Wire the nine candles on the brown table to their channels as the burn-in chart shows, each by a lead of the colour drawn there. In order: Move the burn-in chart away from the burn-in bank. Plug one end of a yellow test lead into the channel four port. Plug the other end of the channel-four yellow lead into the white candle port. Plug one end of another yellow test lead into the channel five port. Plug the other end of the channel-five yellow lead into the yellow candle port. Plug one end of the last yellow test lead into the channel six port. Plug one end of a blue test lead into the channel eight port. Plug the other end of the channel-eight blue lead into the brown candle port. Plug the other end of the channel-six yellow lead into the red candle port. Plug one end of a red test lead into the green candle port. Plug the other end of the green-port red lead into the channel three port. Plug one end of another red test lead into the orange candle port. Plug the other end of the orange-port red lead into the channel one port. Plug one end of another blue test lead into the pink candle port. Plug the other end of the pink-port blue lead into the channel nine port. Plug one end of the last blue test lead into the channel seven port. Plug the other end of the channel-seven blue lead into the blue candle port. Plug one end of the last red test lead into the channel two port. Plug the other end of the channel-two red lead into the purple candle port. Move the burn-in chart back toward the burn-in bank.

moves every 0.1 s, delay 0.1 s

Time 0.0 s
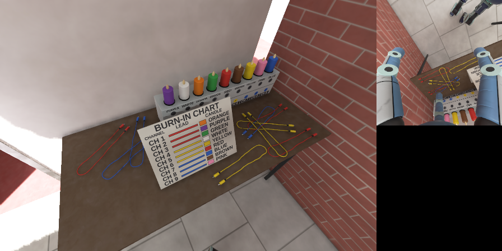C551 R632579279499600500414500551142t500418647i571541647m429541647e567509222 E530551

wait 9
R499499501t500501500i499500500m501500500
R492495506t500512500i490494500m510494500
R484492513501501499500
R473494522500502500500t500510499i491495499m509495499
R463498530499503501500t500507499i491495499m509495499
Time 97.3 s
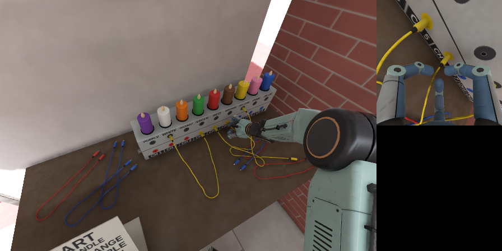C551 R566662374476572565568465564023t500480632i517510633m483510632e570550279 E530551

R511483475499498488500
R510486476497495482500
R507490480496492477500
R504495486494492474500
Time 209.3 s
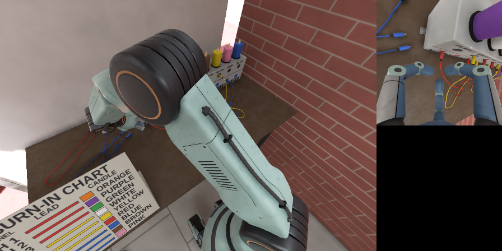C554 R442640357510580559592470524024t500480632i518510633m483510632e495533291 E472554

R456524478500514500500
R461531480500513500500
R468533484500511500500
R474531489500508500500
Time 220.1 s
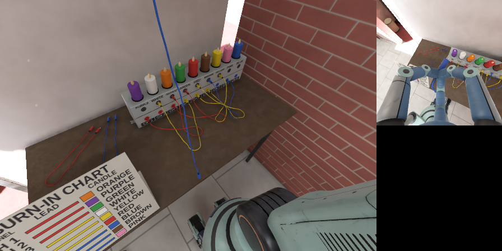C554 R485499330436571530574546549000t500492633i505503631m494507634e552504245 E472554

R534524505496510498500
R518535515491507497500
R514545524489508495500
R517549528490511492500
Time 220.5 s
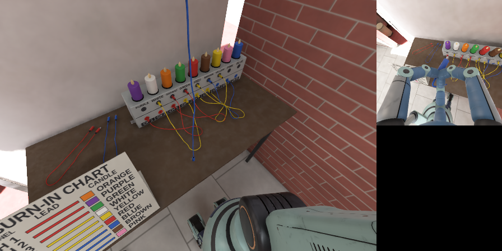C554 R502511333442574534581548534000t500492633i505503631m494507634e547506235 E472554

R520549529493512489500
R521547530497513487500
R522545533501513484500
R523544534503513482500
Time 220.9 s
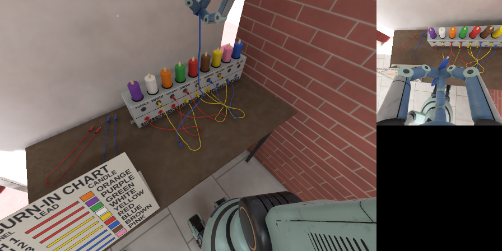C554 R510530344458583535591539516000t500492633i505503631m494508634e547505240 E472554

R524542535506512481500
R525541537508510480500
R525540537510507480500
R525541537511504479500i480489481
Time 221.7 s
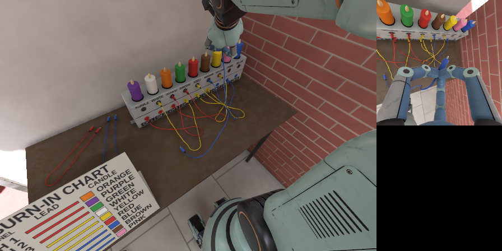C554 R535569378517578560598479499000t500492633i505503631m494508634e547504257 E472554

R527541538508493485500
R527540538506491488500
R527541538504489491500
R527540538503488494500
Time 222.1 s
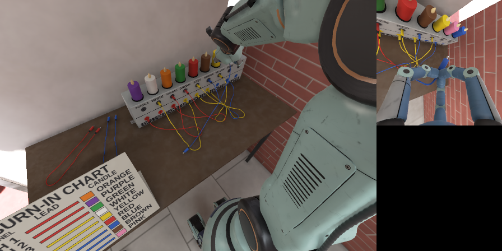C554 R547587395524568569592460507000t500492633i505503631m494508634e543506271 E472554

R528540538502486498500
R528539537501484502500
R528538537502483505500
R528537538503482507500
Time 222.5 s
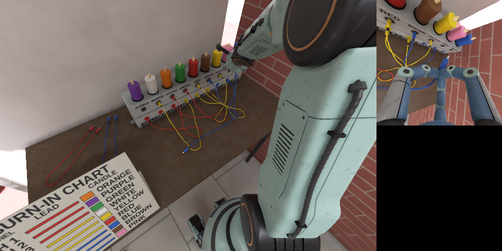C554 R558605411509566574588459525000t500492633i505503631m494508634e545512291 E472554

R528537539503482506500
R528540540502483504500
R526541541500483502500
R524540540499482502500
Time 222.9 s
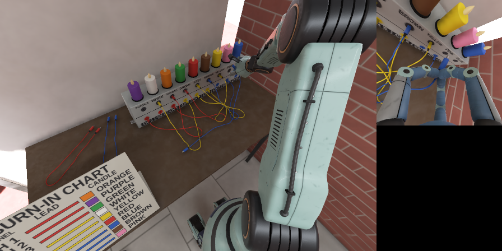C554 R569622427485565575582465546000t500492633i505503631m494508634e557526312 E472554

R522539539499482501500
R519537536499484499500
R513532532500487498500
R507524528502489498500
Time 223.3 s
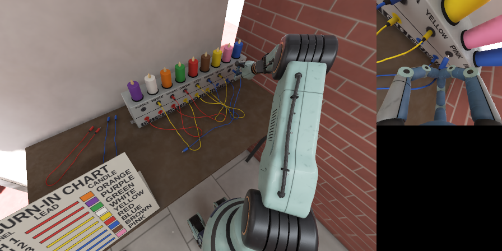C554 R577639443467567567567467566000t500492633i505503631m494508634e570549330 E472554

R502517523503493498500
R498511518503497499500
R497505510502499499500
Rt500514489i484490485m518485481
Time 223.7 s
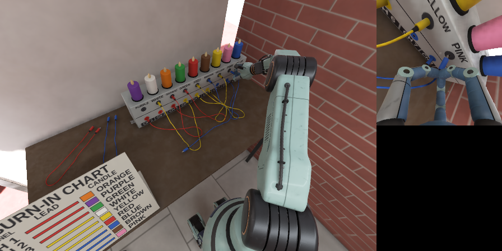C554 R578646452463566565561464571000t500492633i505503631m494508634e574565337 E472554

R500499501501500500500t500513490i485491487m516486483
hold
R500500500
R499501501500501500500
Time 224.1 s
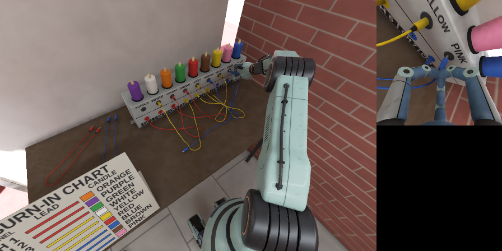C554 R578646452463566566560463571000t500492633i505503631m494508635e574566338 E472554

R498501503501504500500
R497501504501505501500
R496500505
R497500505500501500500
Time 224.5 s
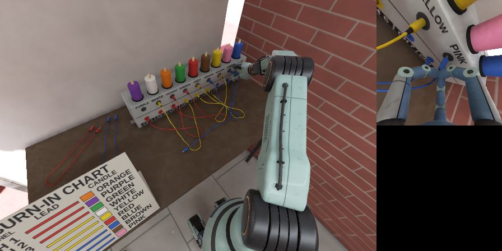C554 R577646454466565568564463567000t500492633i505503631m494508635e573565338 E472554

R496499507i485491486m517486481
R494500507t500515488i483490484m519485479
R493500506t500517486i481489481m521484476
Rm522483475
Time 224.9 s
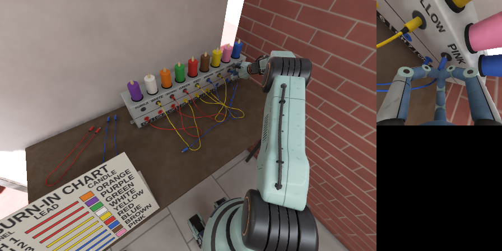C554 R576646455466565568564463567000t500492632i504503631m493508635e572567339 E472554

hold
Ri481488481
R494500504
R496500500
R499500496
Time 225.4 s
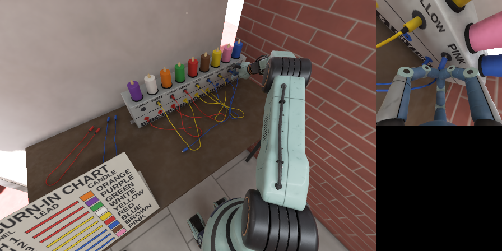C554 R576646455466565568564463567000t500492632i504503631m493508635e572567339 E472554

R502500494
R505500493t500516487i482489482m521484476
Rt500513491i486491488m517486483
hold
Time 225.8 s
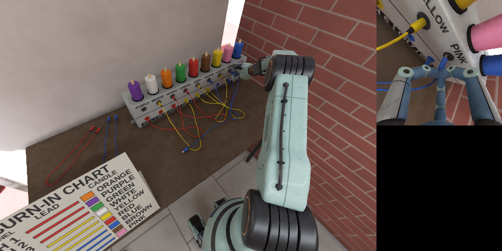C554 R578646452466565568564463567000t500492632i505503631m494508635e573564338 E472554

hold
R507501490i485491487m517486482
R517502479499500499500
R529507473496501498500
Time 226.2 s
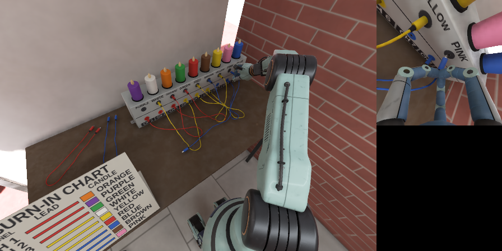C554 R579646450466565568564463567000t500492633i505503632m494508635e574563337 E472554

R538516472493501497500t500514490i484491486m518485481
R541529476491501495500t500513490i485491487m517486482
R541539481489501494500
R534543487490501495500
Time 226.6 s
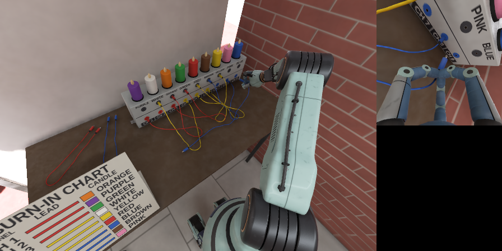C554 R594653439470572563563466569000t500492633i505503632m494508635e580561334 E472554

R524542492493501497500
R512534496497501498500
R505525498
R501513499
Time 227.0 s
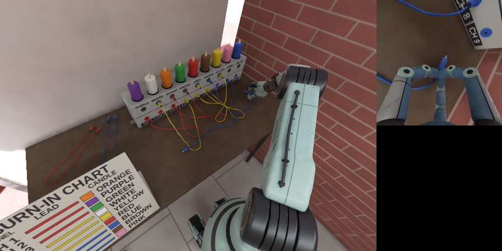C554 R605671435474580555563470572000t500492633i505503632m494508635e586573336 E472554

hold
R500500500
hold
Ri486492487m517487482
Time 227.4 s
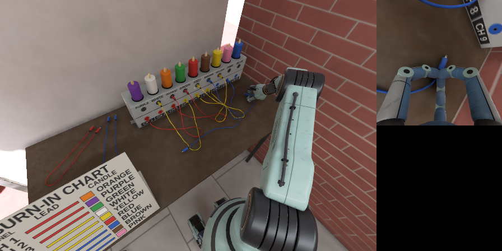C554 R605674434475580555563470572000t500492633i505503632m494508635e586576337 E472554

R500501500t500507493i491495491m511490487
Rt500496498i503502498m499497494
Rt500489501i511507501m491502498
Rt500489502i512507502m489503499
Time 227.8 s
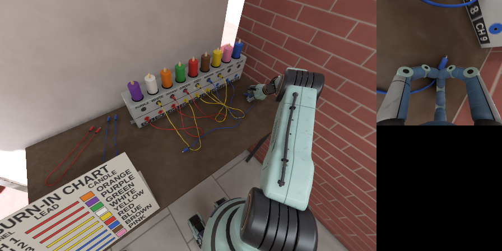C554 R605674434475580555563470572000t500491632i505502630m493507633e586576337 E472554

R500499499t500493500
R501497497
R503492494t500499499
R504486491
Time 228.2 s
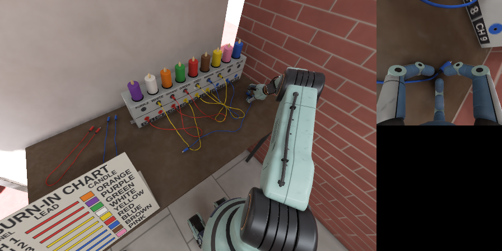C554 R606674434475580555563470572022t500481632i517509632m483510632e586575337 E472554

R506480487
R507477484
R505485489499500500500
R502495496
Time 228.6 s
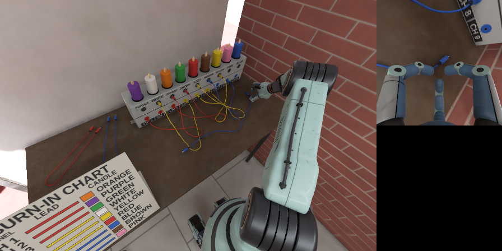C554 R608666429475579556563469572024t500480632i517509633m483510632e587566333 E472554

hold
hold
R500496500
R500492500
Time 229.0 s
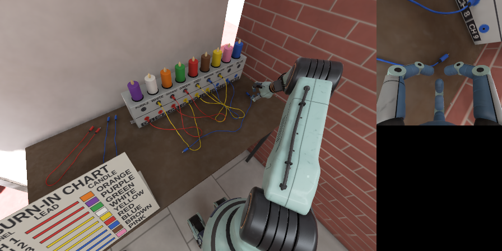C554 R608665428475580555563470572024t500480632i517509633m483510632e587564333 E472554

R501487498500501500500
R502486497
R502492498500502500500
R501500500500503500500
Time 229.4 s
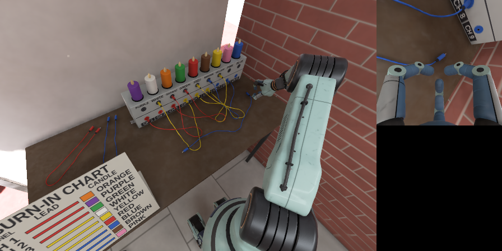C554 R609660427476580555563470571024t500480632i517509633m483510632e586561331 E472554

R500504502
R499505503
R499504503
hold
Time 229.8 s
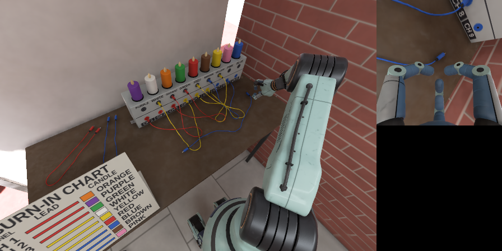C554 R609661427477580556565470570024t500480632i517509633m483510632e586561332 E472554

R500500500
hold
R500501501
R498508505500501500500
R495516509500502500500
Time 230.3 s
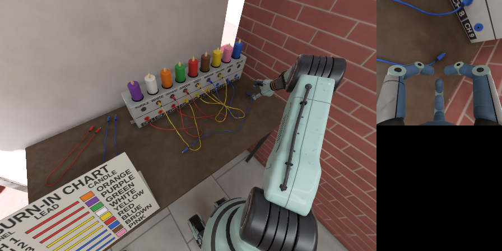C554 R609661428477580556565470570024t500480632i517509633m483510632e586562332 E472554

R493522513500503500500
R492524516500503500500
R494521514500503500500
R495517511501503500500
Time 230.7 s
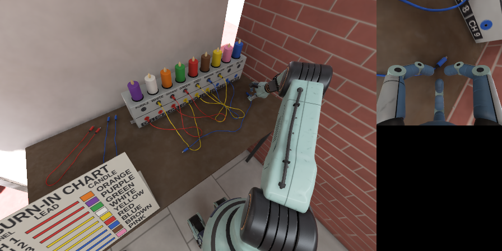C554 R606670433479580556568470567024t500480632i517509633m483510632e585570336 E472554

R496512508
R498509506
hold
R500504502t500500501
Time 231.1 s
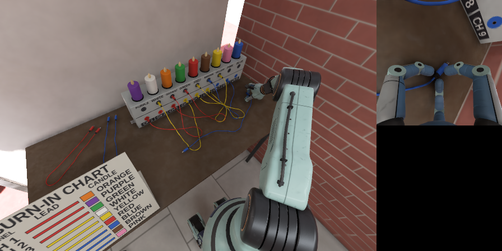C554 R605675437480580557569470565023t500480632i517509633m483510632e584576338 E472554

hold
hold
Rt500505501i496498500m504497500
hold
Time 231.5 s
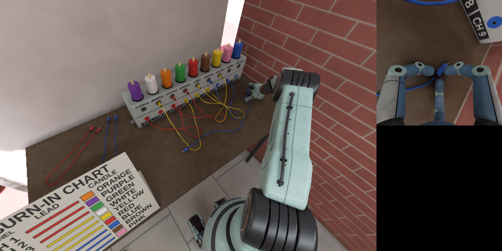C554 R605675437480580557569470566023t500481632i517509633m483510632e584576338 E472554

R500504501500500499500i496498500
Rt500504500i496498500m504497500
Rt500504500i496498500
Rt500504500i496498500m504498500
